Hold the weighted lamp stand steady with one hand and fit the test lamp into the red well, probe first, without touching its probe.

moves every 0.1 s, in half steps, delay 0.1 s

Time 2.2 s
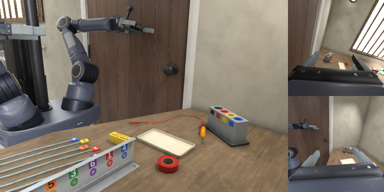C517 R431504407583507555555486418110e344476439 L501498522564507424427474436110e389499591

hold
L507504488
L518512469500500500495
L535524446
L548532429500500500491
L554538418504502501500
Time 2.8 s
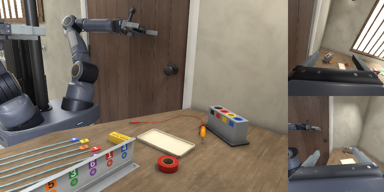C517 R431504407583507555555486418110e344476439 L506501514564507424427474437110e396497593

L554542413509506502486
L554544413513508502500
L554548413519512502496
L555550416523514502500
L552552419526516505495
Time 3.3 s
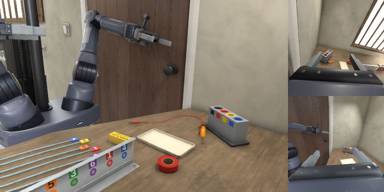C517 R432504407584507555555487418110e344476439 L521513490558517420423480440092e429489591

L551556418529518504500
L551560418531518505495
L547562423531520505500e544462321
L544566428531520505500e544484323
L541570428530520503500
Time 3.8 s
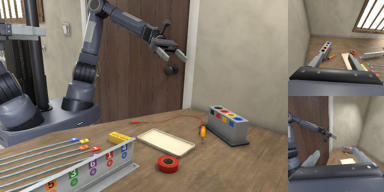C517 R432504407584507555555487418110e344476439 L535529469542542420414491450082e444475553

L540574430529518504500
R498498503 L536578432526518505500
L533582432526518505497
L531582438522514504500
L528580439519512502497
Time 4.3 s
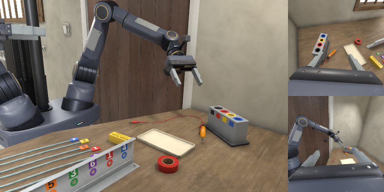C517 R432504407584507555555487418110e344476439 L545550450526564428407498465082e459482516

L523572445514508501500
L517556458509506502500
L510532477
L503512492
hold
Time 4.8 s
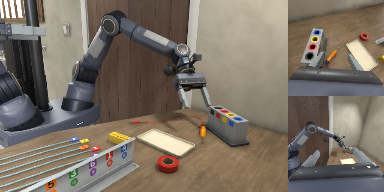C517 R432504407583507555555487418110e344476439 L550565439521571433405499470079e469494502

hold
hold
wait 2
L498496503501500498500
hold
L499496502
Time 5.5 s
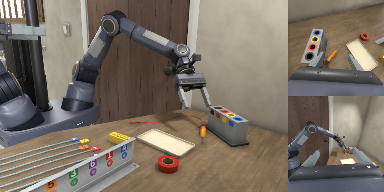C517 R432504407583507555555487418110e344476439 L550565439521571433405500470079e469494502

hold
hold
L500510497e503510490
L500524493e508516483
L503544482502500501500
L507560478
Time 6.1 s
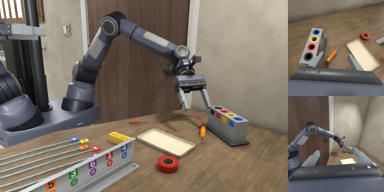C517 R432504407583507555555487418110e344476439 L550568438521571433405500470079e469496500

L505568474502500501500
L506566475
L506552479
L504536488
L500520493
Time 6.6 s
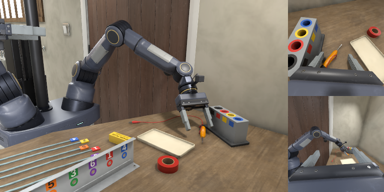C517 R432504407583507555555487418110e344476439 L552584431521572434405500470079e475505494

L501510496
hold
hold
L499498502500500500460
L499500502500500500460
L499500502500500500460
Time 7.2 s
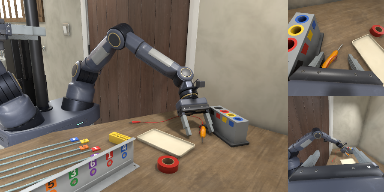C517 R432504407583507555555487418110e344476440 L553587430521572434405500470079e476507493

hold
L499498502500500500460
L499498502500500500460
L499498502500500500461
hold
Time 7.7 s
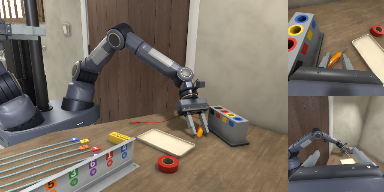C517 R432504407583507555555487418110e344476439 L553587429521572434405500470038e476507493

hold
hold
hold
hold
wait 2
L496492502
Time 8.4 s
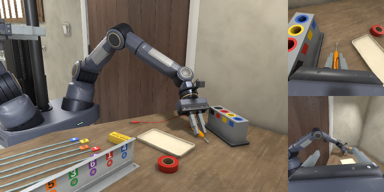C517 R432504407583507555555487418110e344476439 L553587430521572434405500470017e476507493

L492484504498498499500
L482474507498488499500
L473468510500478500500
L469474512500468500500e441460489
L472486511500464500500
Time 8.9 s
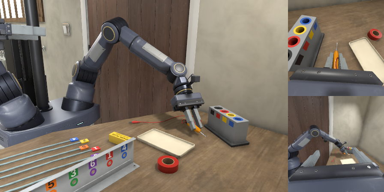C517 R432504407583507555555487418110e344476439 L548582431528572436409500459017e470501494

L474496511500462500500
R502500504501500498497 L479500512500460500500
R514504508503502492500 L480506513500460500500
R532512514506506485489 L484512511500462500500
R558522523513512480500 L490520510500468500500
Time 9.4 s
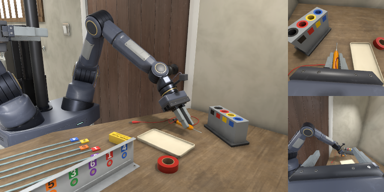C517 R434505408584503554554486417110e344476439 L542582434549572450429499430017e456495489

R577532530518516479481 L494524508501474498500
R588538536521520486500 L496520505
R594540538520522497492 L498512503500496500528
R596540539518522509500 L499504504
R594542538518522519493
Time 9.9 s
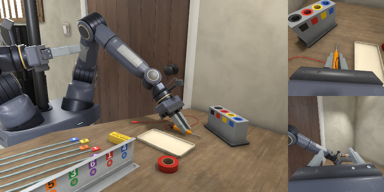C517 R456514416591485538538495408083e350477432 L541587435556572458440500420017e450498482

R593544536517522528500
R588544536516522532494
R582542534514522535500
R576542532510520537494
R570540530509520539500 L498492503
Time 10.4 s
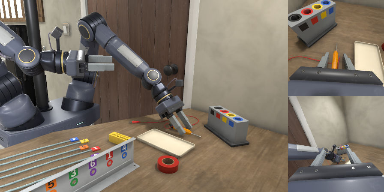C517 R479526425598507519518516403064e358477428 L541587435556572458440500420045e450498482

R564536528510520537495 L495480506
R561534525509518539500 L493460512
R559534524507518538495 L494444521500500500508
R555534523505520536500 L509432532497504498500
R554536525506518539494 L525424541492512494523
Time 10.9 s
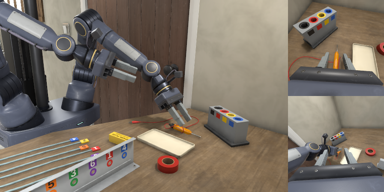C517 R496537431592539505494526404054e371477427 L540578438556572458440500420045e445495484

R550534523504518538500 L541436543490518490500e552458584
R548536519503520540496 L550448537487524488535e571470592
R546536522501518538500 L558462533484526485500e580488587
R546538519503518537500 L563468529482526484513
R546540519501520538500 L569476524485526484500
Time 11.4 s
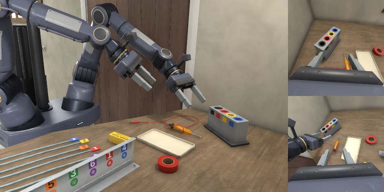C517 R510547437572569493469522407044e391480432 L553564447553560440426498433089e458486505

R544542518500520537500 L570484520486524485500
R542546517500520537500 L556494515490516490500
R542550517500520537500e607570530 L540498507495508496500
R542556517500520537500e612590531 L517498500
R543564512499520534500e610608537
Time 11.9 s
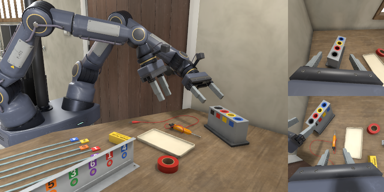C517 R522559442542589483448508415044e418493440 L568562451548550428417500445090e474493511

R536560509499512522500e583594529
R525544506498506509500e548566513
R513522500
hold
hold
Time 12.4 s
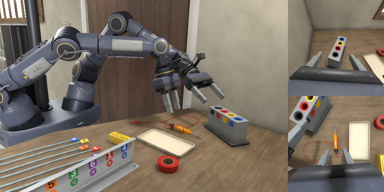C517 R530571444527594479440499420044e436512445 L568562451548550428417500445090e474493511

hold
hold
R496498499
R496496499 L497498498
R496496499
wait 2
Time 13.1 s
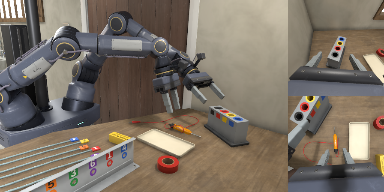C517 R530571443527594479440500420044e436512445 L568562451548550428417500445090e474493511

R500510497502500501500 L500508497
R505526494503502502500 L503522492
R512548491503504502500 L508542486
R514560491503504502500 L512556481501502498500
R512558491 L513562482e532544474
R506544492 L511560486e528544476
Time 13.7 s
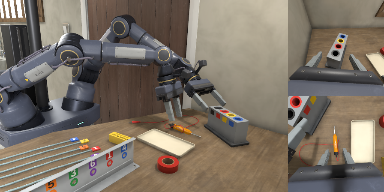C517 R532580442525595481439500421044e439519445 L570570448547550428416500445090e479498509

R501524496 L506548489e522536484
R498514499 L503536492e518528489
R498504499 L502520497
L498514499
L498504499
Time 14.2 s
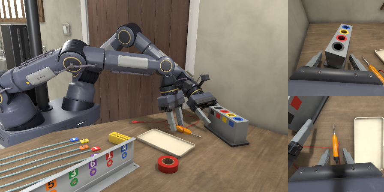C517 R534587441525595481438500421044e441523444 L573582446547550427416500446090e484506505

hold
hold
R497498500500500500496 L497498500500500500496
hold
hold
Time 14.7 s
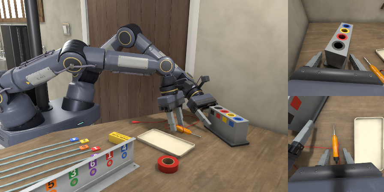C517 R534587441524595481438500421044e441523445 L573583446547550427416500446090e484507505

hold
R496498499500500500496 L497498500498500499496
hold
R497498500500500500496 L497498500500500500496
hold
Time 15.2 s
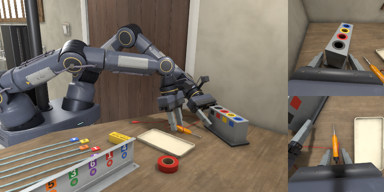C517 R534587441524595481438500421032e441523445 L573583446547549427416500446078e484507505

R497498500500500500496 L497496498501500498496
R496498499
R496498499500500500496 L497498500500500500496
hold
R497498500500500500496 L497498500500500500496
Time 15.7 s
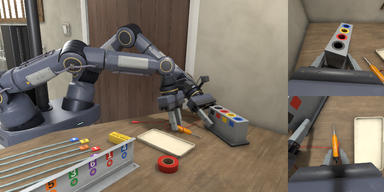C517 R534587441524595481438500421024e441523445 L573583446547550427416500446070e484506505

hold
R497498500501500498496 L497498500500500500496
L497498500
R497498498500500500496 L498498499500500500496
hold
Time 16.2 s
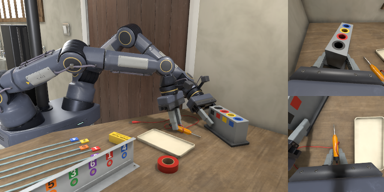C517 R534587441524595481438500421017e441523444 L573583446547550427416500446059e484507505

R497498500500500500496 L497498500500498500496
hold
L497498500501500498496
hold
hold
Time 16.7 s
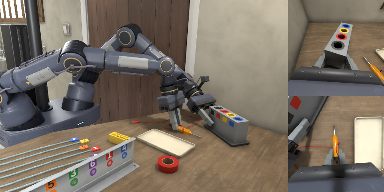C517 R534587441524595481438500421017e441523445 L573583445547550427416500446058e484506505

R496488499500500500490 L500498500500498500490
R497474500503502500500
R502464501516518495500 L497498500500498500490
R506460502532534491500 L496498499501498498490
R510462500541542488500e499516464 L494498501501498498490
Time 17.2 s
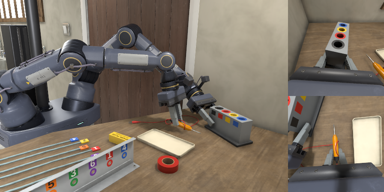C517 R534582441525596487432508427017e441523444 L573583446547550427416500446053e484507505

R512466501546546489500e497520460 L492498501500498500490
R513466500547548487500e497516458 L489498504500498500490
R514464501547548487500 L482498507
R517462498547548487500 L480498507500498500490
R518462499547546487500e487504458 L481498506502498501460
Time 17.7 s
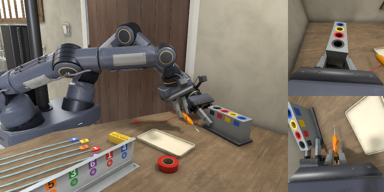C517 R539573441535593514412538472017e440525434 L570583446548549427416500445049e483505506

R518460499545546486500e484504451 L481498506502498501490
R520458497544548488500e480504453 L481498506501500498490
R520458497546548489500 L480498507500500500490
R522456497547546487500 L481498506
R524454495545546486500e480502463 L484498505
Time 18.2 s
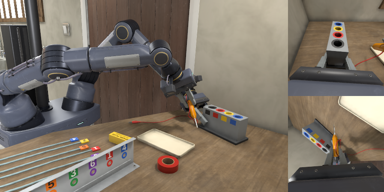C517 R545563441555578530417547529017e435525423 L566583448548550428417500444048e481502507

R524452495545548486500 L488498503
R526450495547548487500
R526450495546546489500 L494498501
R528448496546548489500
R528448496547548487500
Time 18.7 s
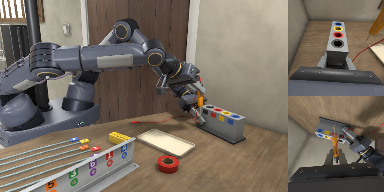C517 R552550439576558530445532577017e430523416 L565583449549550428417500444048e480501507

R531450498544546488500
R538454499544546488500
R550470513533536489500
R557490520520522493500
R543508522510510497500
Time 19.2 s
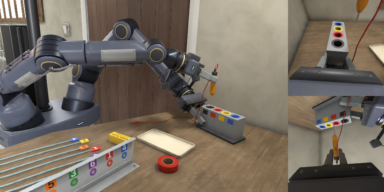C517 R564540440590541517480503598016e431518423 L565583449549550428417500444048e480501507

R522514514
R506508505500502500500
hold
hold
hold
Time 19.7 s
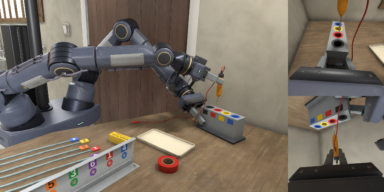C517 R569542443590540515484501599017e438524430 L565583449548550428417500444048e480501507

hold
R497504498
R500510497501500498500
R501520496
R500528497
R498532499
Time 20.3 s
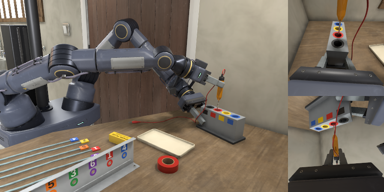C517 R570546442591540515484500599016e438525429 L565583449548550428417500444048e480501507

R497534500
R496534499
R496534499
R496530499
R496526502
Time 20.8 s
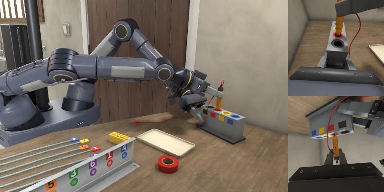C517 R570555442591540515484500599016e438528427 L565583449548550428417500444048e480501507

R496522502
R497520500
R497518498
R496516499
R496514502
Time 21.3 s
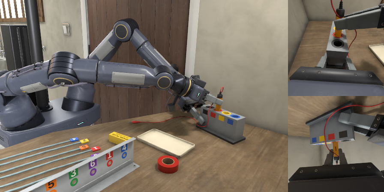C517 R570561442591540515484500599016e439530426 L565583449548550428417500444048e480501507

R496512502
R497510500
R496508499
hold
hold
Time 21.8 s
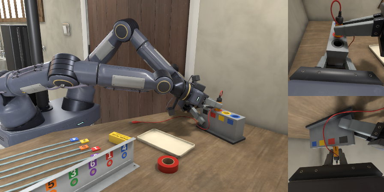C517 R570564442591539515484500599016e439532426 L565583449548550428417500444048e480501507

hold
R497500500500500500525
hold
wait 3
R497496500500500500500
hold
